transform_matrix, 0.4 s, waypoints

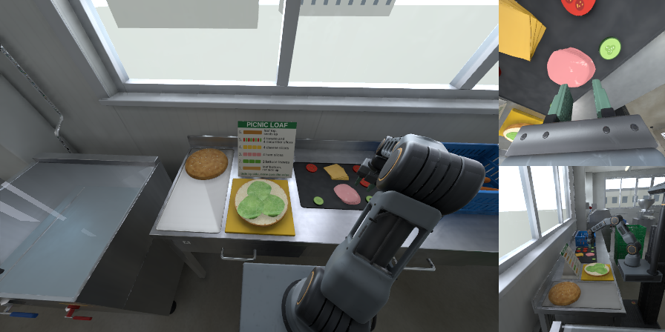R 465 -284 102, 1 1 -100, -62 -78 -1, 35. Base. Camera 21 169 648, 70 3 -72, 4 -100 0
matrix: 0.781 -0.625 0.008 0.465 -0.625 -0.781 0.010 -0.284 0.000 -0.012 -1.000 0.102; gripper: 0.035
base: 0.000 0.000 0.000

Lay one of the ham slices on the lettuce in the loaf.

matrix: 0.785 -0.619 0.010 0.469 -0.619 -0.785 0.002 -0.299 0.007 -0.007 -1.000 0.101
